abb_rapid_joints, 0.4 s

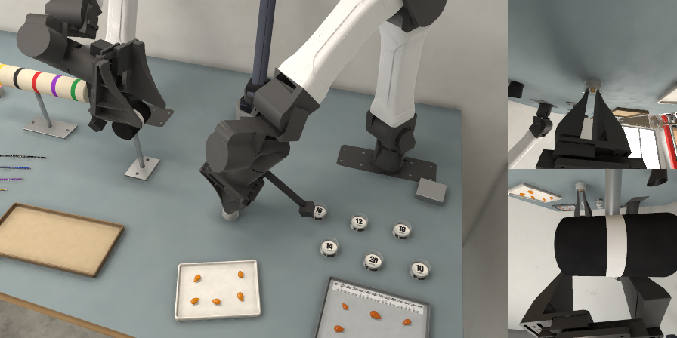R joints 7 -34 144 26 16 -54, 253 -122 166, 8 98 -20, -99 4 -16, 75. L joints 38 8 122 29 60 -53, 294 43 23, -7 -59 -80, 99 -12 0, 13. Camera 810 255 633, -70 -23 -68, -31 95 0
T_ROB_R: MoveAbsJ [6.7,-33.9,144.3,25.7,15.8,-54.4], vmax, fine, tool0;
T_ROB_R: g_MoveTo 75.0;
T_ROB_L: MoveAbsJ [38.3,7.8,122.2,28.9,59.6,-52.7], vmax, fine, tool0;
T_ROB_L: g_MoveTo 13.4;

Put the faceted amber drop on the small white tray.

T_ROB_L: MoveAbsJ [38.3,7.8,122.3,28.7,59.5,-52.7], vmax, fine, tool0;
T_ROB_L: g_MoveTo 5.9;
